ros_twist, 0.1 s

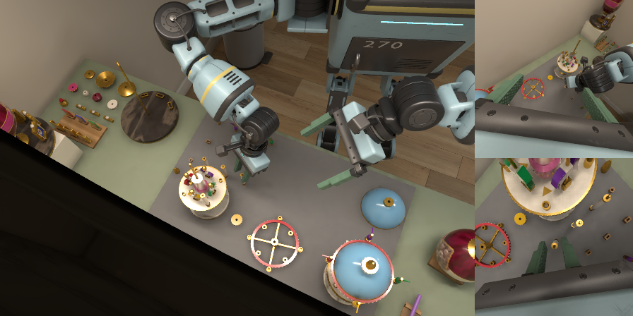R 422 -389 99, 23 -26 -94, -76 -65 0, 28. L 477 -208 367, 26 -72 -64, -94 -34 0, 110. Base. Camera 791 -258 1051, -39 -14 -91, -14 99 -9

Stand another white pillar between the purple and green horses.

right_twist: {linear: {x: 0.002, y: -0.003, z: -0.058}, angular: {x: 0.00, y: 0.00, z: 0.00}}
right_gripper: {position: 0.028}
left_twist: {linear: {x: 0.000, y: 0.000, z: 0.000}, angular: {x: 0.00, y: 0.00, z: 0.00}}
left_gripper: {position: 0.110}
cmd_vel: {linear: {x: 0.000, y: 0.000}, angular: {z: 0.00}}
